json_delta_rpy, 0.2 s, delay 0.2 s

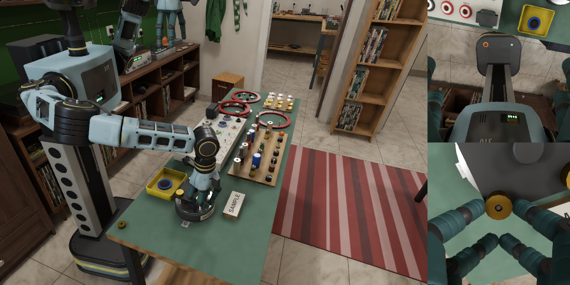R 588 -289 103, 0 0 -100, 52 85 0, 22, tips 19 -19 131, 19 20 131, -19 8 128, -19 -8 129. L 412 0 510, 0 0 -100, 0 -100 0, 112, tips 19 66 131, 19 -66 131, -19 -66 131, -19 66 131. Base. Camera 702 -811 680, -14 82 -56, 98 19 3

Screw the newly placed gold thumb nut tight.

{"right": {"position": {"x": 0.2, "y": 9.4, "z": -0.2}, "rotation": {"roll": 0.4, "pitch": 0.1, "yaw": 25.4}, "grip": 0.28, "thumb": {"thumb_x": -0.1, "thumb_y": 2.0, "thumb_z": -0.1}, "index": {"index_x": 0.0, "index_y": -2.5, "index_z": 0.0}, "middle": {"middle_x": 0.0, "middle_y": 3.3, "middle_z": 1.2}, "ring": {"ring_x": 0.0, "ring_y": -3.2, "ring_z": 1.1}}}
